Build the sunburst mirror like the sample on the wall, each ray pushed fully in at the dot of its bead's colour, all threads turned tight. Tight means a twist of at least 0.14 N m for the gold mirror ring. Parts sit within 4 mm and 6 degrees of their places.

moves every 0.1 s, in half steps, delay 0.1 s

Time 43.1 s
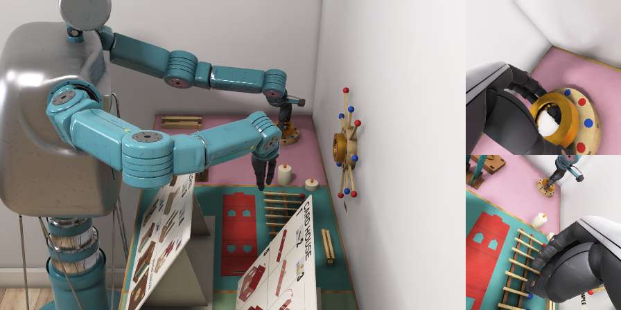C532 R515721576500600500530500595012t515533625i521560625m504560625e457662506 L539758711501600499474499403075t515499624i521408625m504408625e459703696

L501494497t500494500i500506500m500505500
L501496497t500495500i499500500m500505500
L500500500500520500500t500500501m500505500
L501504502500560500500m500501500
L499508503500592500500t500490500i500507500m500502500
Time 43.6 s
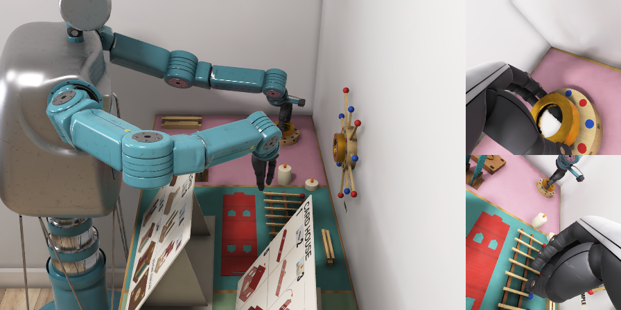C532 R515721575499600500530500595012t515533625i521560625m504560625e457662506 L539757710500600500464500407066t515495625i521412625m504415625e456707702

L498512501500604500500t501478498i500514500m500505500
L499512498500606500500t501469496i500519499m500508499
L498512501498608501500t501471496
L498512501498608501500i500519498m500509499
L498512501498606501500
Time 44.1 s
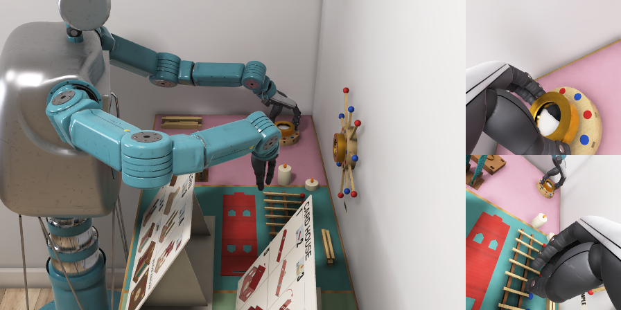C532 R515721575500600500530500595012t515533625i521560625m504560625e457662506 L539758710500600501403500476062t515491625i521413625m504415625e444712721

L498512501499606503500i499520498
L499512503499606503500
L499512503498586501500
L498510501500546500500
L497510499500514500500
